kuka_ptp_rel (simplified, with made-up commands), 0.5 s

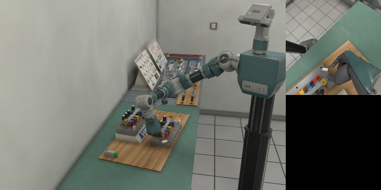R joints 31 52 -26 83 73 -106 -24, 421 -351 133, -66 -18 -73, 50 62 -60, 13, tips 16 25 124, 16 63 124, 6 43 73, -10 40 65, -21 39 59. Torso joints 842. Base. Camera 1581 572 959, -69 -62 -38, -67 74 -1

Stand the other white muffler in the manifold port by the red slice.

PTP_REL {A1 12.24, A2 -4.50, A3 -17.87, A4 -16.07, A5 2.63, A6 -3.43, A7 -2.34}
GRIP(14.0)
SET_thumb({thumb_x -0.6, thumb_y 0.3, thumb_z -0.4})
SET_index({index_x 0.4, index_y 0.2, index_z -0.6})
SET_middle({middle_x 0.3, middle_y -0.1, middle_z -0.1})
SET_ring({ring_x 0.3, ring_y 0.0, ring_z 0.5})
SET_little({little_x -0.3, little_y -1.1, little_z -0.4})
SET_torso({t1 -1.8})
